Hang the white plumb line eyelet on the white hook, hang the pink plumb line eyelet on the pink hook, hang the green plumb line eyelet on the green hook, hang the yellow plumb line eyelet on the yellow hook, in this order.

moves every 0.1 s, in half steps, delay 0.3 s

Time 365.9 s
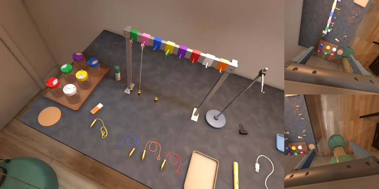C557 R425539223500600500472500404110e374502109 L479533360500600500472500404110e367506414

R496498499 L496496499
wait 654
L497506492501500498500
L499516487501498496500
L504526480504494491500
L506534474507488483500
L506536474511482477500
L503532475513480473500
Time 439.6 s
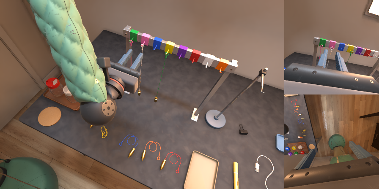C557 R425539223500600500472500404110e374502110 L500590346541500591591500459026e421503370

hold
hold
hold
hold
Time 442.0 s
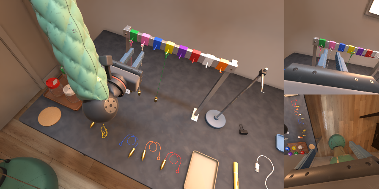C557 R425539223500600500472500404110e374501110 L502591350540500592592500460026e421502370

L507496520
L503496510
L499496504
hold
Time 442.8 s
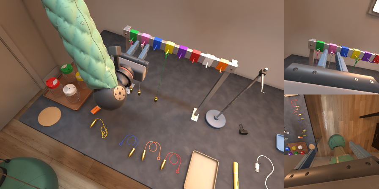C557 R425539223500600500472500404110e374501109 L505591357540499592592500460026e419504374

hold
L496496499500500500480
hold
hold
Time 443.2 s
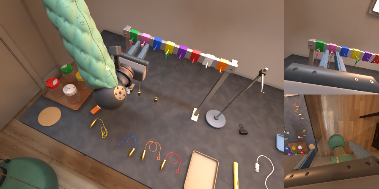C557 R425539224500600500472500404110e374501109 L505591358540499592592500460020e419504374

hold
hold
hold
hold
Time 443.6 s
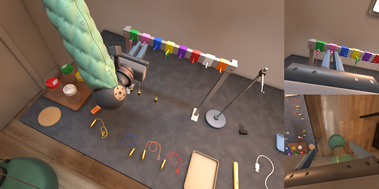C557 R425539223500600500472500404110e374501109 L505591358540499592592500460012e419504374

hold
L496494499
hold
hold
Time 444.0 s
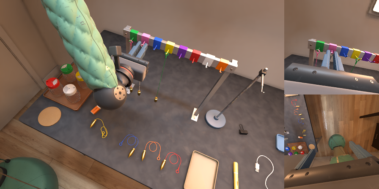C557 R425539223500600500472500404110e374501109 L505591358540499592592500460012e419504374

hold
hold
hold
hold
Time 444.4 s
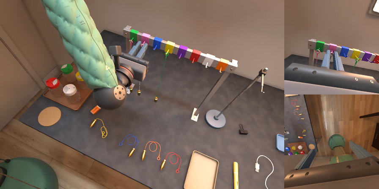C557 R425539223500600500472500404110e374501109 L505591358540499592592500460012e419504374

hold
hold
hold
hold
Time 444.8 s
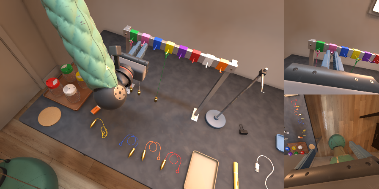C557 R425539223500600500472500404110e374501109 L505591358540499592592500460012e419504374

hold
hold
hold
hold
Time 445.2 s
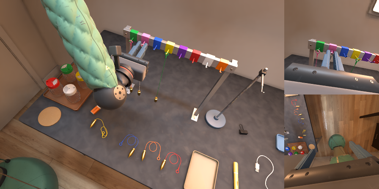C557 R425539223500600500472500404110e374501109 L505591358540499592592500460012e419504374

hold
hold
hold
hold
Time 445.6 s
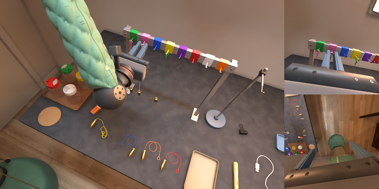C557 R425539223500600500472500404110e374501109 L505591358540499592592500460012e419504374

hold
hold
hold
hold
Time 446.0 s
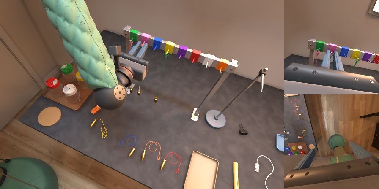C557 R425539223500600500472500404110e374501109 L505591358540499592592500460012e419504374

hold
hold
hold
L497496497497500501500
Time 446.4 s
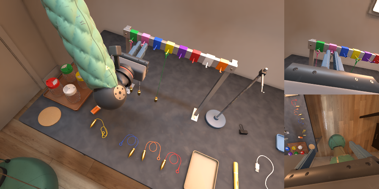C557 R425539223500600500472500404110e374501109 L505591358540499592592500460012e419504374

L495496496484500507500
L495494496472502511500e479506531
L494492493469502514500
L493490491471500514500
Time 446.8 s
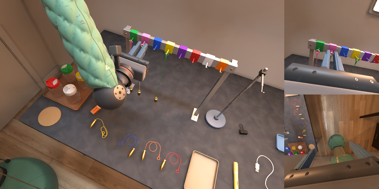C557 R426539223500600500472500404110e374501109 L505591357540504592592500460012e417504376

L494488489474500511500
L494486487479500509500
L492486486487500506500
L491482486493500502500
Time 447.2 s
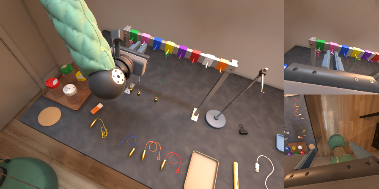C557 R425538224500600500472500404110e374502109 L504590356539527588592500460012e410504385

L491482486
L491484484
L501490481
L514492475
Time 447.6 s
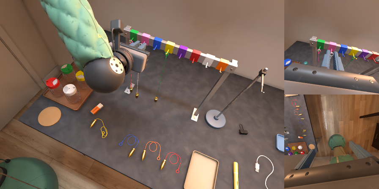C557 R426539223500600500472500404110e374502109 L503587353538534586591500460012e408504387

L537494467
L556496455
L571496450
L578496449
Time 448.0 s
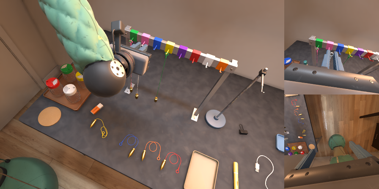C557 R425538224500600500472500404110e374502109 L505586349538534586592500460012e410503384

L581494452
L582494455500502500500e561514416
L583494457e563536432
L586494461e564554446
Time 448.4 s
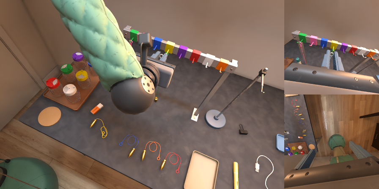C557 R426539223500600500472500404110e374502110 L524586338537534586592500460012e423504368

L583496470e560554446
L573496477
L555494485
L535494494
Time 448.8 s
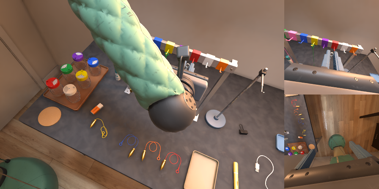C557 R425539223500600500472500404110e374501110 L542586331537534586592500460012e433511357

L513492499
hold
hold
hold
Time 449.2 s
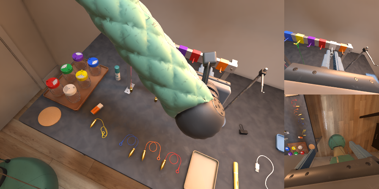C557 R425539223500600500472500404110e374501110 L551586329538534586592500460012e437513352

hold
hold
hold
hold
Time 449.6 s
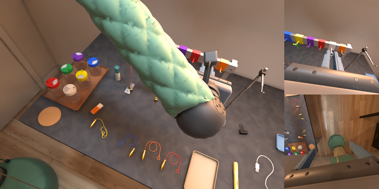C557 R425539223500600500472500404110e374502110 L551586329538534586591500459012e437513352

hold
hold
hold
hold
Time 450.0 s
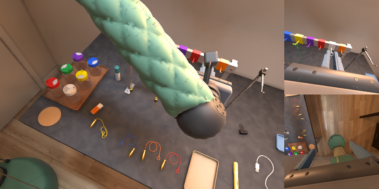C557 R425539223500600500472500404110e374501110 L551586329538534586591500459012e437513352

hold
hold
hold
hold
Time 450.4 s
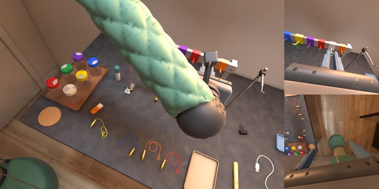C557 R425539223500600500472500404110e374501110 L551586329538534586591500460012e437513352

hold
hold
hold
hold
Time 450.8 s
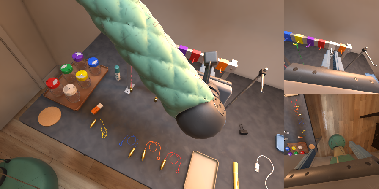C557 R425539223500600500472500404110e374501110 L551586329538534586591500460012e437513352

hold
hold
hold
hold
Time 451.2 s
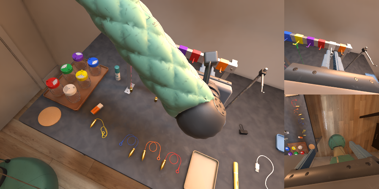C557 R425539223500600500472500404110e374501110 L551586329538534586591500460012e437513352

hold
hold
hold
hold
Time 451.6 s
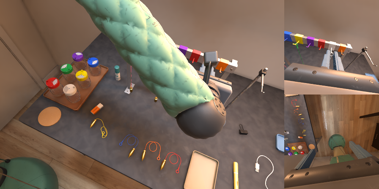C557 R425539223500600500472500404110e374501110 L551586329538534586591500460012e437513352

hold
hold
hold
hold
